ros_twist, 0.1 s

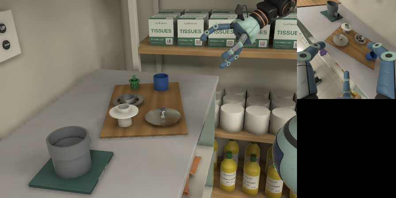R 277 -178 192, 69 48 -54, 48 -86 -17, 115, tips 0 -67 147, 56 33 147, -56 33 147. Base. Camera 149 811 493, 32 -85 -42, -94 -33 -6

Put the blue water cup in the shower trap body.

twist: {linear: {x: -0.007, y: 0.001, z: -0.095}, angular: {x: -0.78, y: 0.15, z: 0.84}}
gripper: {position: 0.098}
thumb: {thumb_x: 0.000, thumb_y: 0.031, thumb_z: -0.002}
index: {index_x: -0.040, index_y: -0.017, index_z: -0.003}
middle: {middle_x: 0.040, middle_y: -0.017, middle_z: -0.003}
cmd_vel: {linear: {x: 0.000, y: 0.000}, angular: {z: 0.00}}
